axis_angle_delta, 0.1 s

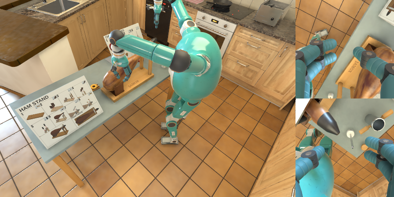R 273 -276 1207, -1 1 -100, 1 -100 -1, 60, tips 0 -39 145, 12 38 147, -12 38 147. L 457 333 1170, -2 -1 -100, 96 -29 -2, 24, tips 0 21 146, 12 -20 146, -12 -20 146. Base. Camera 309 1025 1788, 0 -66 -75, -100 -5 5

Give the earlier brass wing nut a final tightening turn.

done
